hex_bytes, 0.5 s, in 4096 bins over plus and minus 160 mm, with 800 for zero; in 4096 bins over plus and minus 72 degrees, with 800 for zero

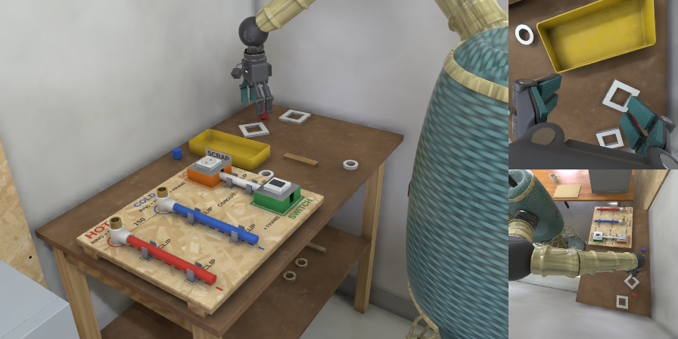R -12 605 1440, 1 100 0, -40 0 91, 104. Base. Camera 739, -2 50 87, 100 3 0

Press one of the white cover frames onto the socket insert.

6CEC5BA8F8067FD8C2117800800800
